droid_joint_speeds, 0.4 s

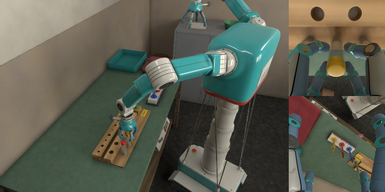R joints 113 51 -68 103 121 -101 -19, 359 -110 477, 0 0 -100, -19 98 0, 126, tips 0 -73 123, 72 0 123, 0 72 123, -72 0 123. L joints 76 97 -123 99 -79 39 -17, 301 583 77, -1 0 -100, 91 -42 -1, 34, tips 0 24 123, 24 0 123, 0 -23 123, -24 0 123. Torso joints 507. Base. Camera -255 1131 903, 51 -63 -59, -78 -63 -1

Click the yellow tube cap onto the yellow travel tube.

[0.00, 0.00, 0.00, 0.00, 0.00, 0.00, 0.00, 0.00, 0.000, 0.000, 0.000, 0.000, 0.000, 0.000, 0.000, 0.000, 0.000, 0.000, 0.000, 0.000, 0.00, 0.00, 0.00, 0.00, 0.00, 0.00, 0.00, 0.88, 0.000, -0.025, 0.001, -0.028, 0.000, 0.001, 0.000, 0.025, 0.000, 0.022, 0.000, 0.000, 0.000, 0.000, 0.000, 0.000]
